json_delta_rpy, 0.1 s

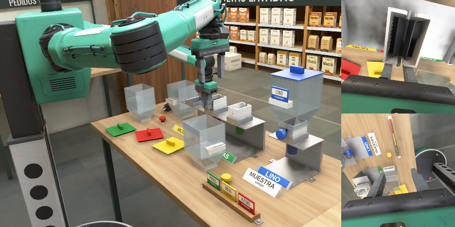R 501 -362 439, 0 0 -100, -98 -21 0, 60. L 649 49 180, 1 -1 -100, 26 -96 1, 24. Base. Camera 106 -1285 710, 25 90 -36, 95 -29 -8

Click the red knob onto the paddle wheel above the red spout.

{"left": {"position": {"x": -4.7, "y": 0.0, "z": 11.8}, "rotation": {"roll": 0.2, "pitch": -0.4, "yaw": 0.5}}}
